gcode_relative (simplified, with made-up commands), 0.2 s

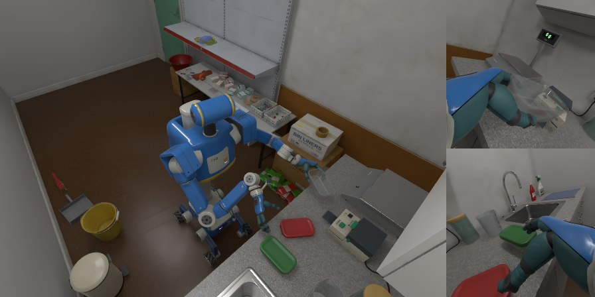R 576 -17 1023, 81 28 -51, 34 -94 4, 96, tips 15 -21 118, 21 115 119, 4 116 120. L 577 319 1061, 85 -40 -34, -42 -91 0, 70, tips 14 -4 124, 21 -90 125, 3 -89 125. Base. Camera 830 -550 2082, -53 44 -72, 64 77 0

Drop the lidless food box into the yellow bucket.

T1 G91 G1 X-13.9 Y-27.3 Z-11.9 A1.6 B-3.6 C-6.7 S95.7
T2 G91 G1 X0.0 Y0.0 Z0.0 A0.0 B0.0 C0.0 S55.0
